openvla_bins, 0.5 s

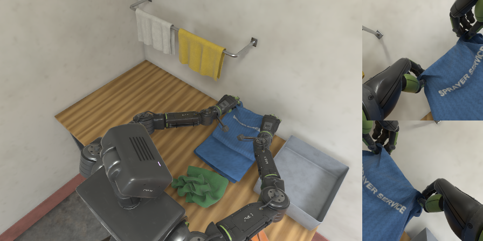R 437 13 1227, 46 3 89, 18 -98 -6, 0, tips 21 49 121, 17 64 127, 4 57 125, -13 52 122, -28 54 109. L 285 -74 1303, 48 5 87, -60 74 29, 2, tips 14 -45 122, 24 -60 126, 5 -63 127, -13 -53 121, -28 -56 109. Base. Camera 1924, 0 -65 -76

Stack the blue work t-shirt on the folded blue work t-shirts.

122 152 146 126 127 129 0 128 128 128 128 128 128 128 128 128 128 128 128 128 128 128 122 152 146 126 126 130 0 128 128 128 128 128 128 128 128 128 128 128 128 128 128 128 128 128 128
